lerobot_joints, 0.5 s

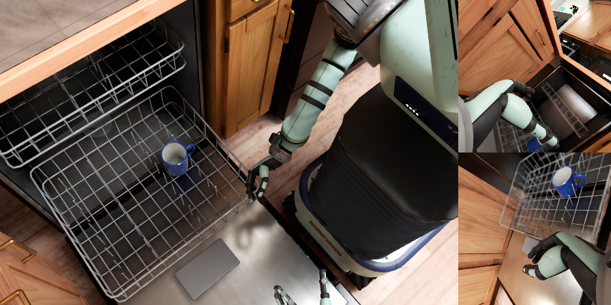R joints -11 16 -17 99 93 6 38, 377 -191 217, 75 65 -11, 39 -57 -72, 13, tips 13 26 105, 18 52 105, 3 52 105. L joints 40 48 -52 91 -11 41 121, 476 51 389, -32 -94 10, -95 32 3, 81, tips 13 10 103, 18 -89 104, 3 -89 105. Torso joints 36. Camera 696 51 1289, -29 -32 -90, -78 62 3
{"right_j1.pos": -10.7, "right_j2.pos": 16.0, "right_j3.pos": -17.2, "right_j4.pos": 98.8, "right_j5.pos": 93.4, "right_j6.pos": 6.4, "right_j7.pos": 37.6, "right_grip.pos": 16, "right_thumb_x.pos": 12.8, "right_thumb_y.pos": 26.5, "right_thumb_z.pos": 104.7, "right_index_x.pos": 17.8, "right_index_y.pos": 52.4, "right_index_z.pos": 105.4, "right_middle_x.pos": 3.5, "right_middle_y.pos": 52.0, "right_middle_z.pos": 105.5, "left_j1.pos": 40.4, "left_j2.pos": 47.8, "left_j3.pos": -51.7, "left_j4.pos": 91.1, "left_j5.pos": -10.9, "left_j6.pos": 41.1, "left_j7.pos": 121.5, "left_grip.pos": 100, "left_thumb_x.pos": 12.7, "left_thumb_y.pos": 10.2, "left_thumb_z.pos": 103.3, "left_index_x.pos": 17.8, "left_index_y.pos": -89.0, "left_index_z.pos": 104.3, "left_middle_x.pos": 3.4, "left_middle_y.pos": -89.4, "left_middle_z.pos": 105.3, "t1.pos": 36.4}

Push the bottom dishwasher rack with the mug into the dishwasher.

{"right_j1.pos": 1.9, "right_j2.pos": 15.9, "right_j3.pos": -26.9, "right_j4.pos": 91.4, "right_j5.pos": 119.0, "right_j6.pos": 31.1, "right_j7.pos": 20.9, "right_grip.pos": 16, "right_thumb_x.pos": 12.7, "right_thumb_y.pos": 26.7, "right_thumb_z.pos": 104.7, "right_index_x.pos": 17.7, "right_index_y.pos": 52.0, "right_index_z.pos": 105.7, "right_middle_x.pos": 3.5, "right_middle_y.pos": 52.1, "right_middle_z.pos": 105.6, "left_j1.pos": 40.4, "left_j2.pos": 47.7, "left_j3.pos": -51.8, "left_j4.pos": 90.9, "left_j5.pos": -10.9, "left_j6.pos": 41.2, "left_j7.pos": 121.4, "left_grip.pos": 100, "left_thumb_x.pos": 12.7, "left_thumb_y.pos": 10.2, "left_thumb_z.pos": 103.3, "left_index_x.pos": 17.8, "left_index_y.pos": -89.0, "left_index_z.pos": 104.3, "left_middle_x.pos": 3.4, "left_middle_y.pos": -89.4, "left_middle_z.pos": 105.3, "t1.pos": 36.8}
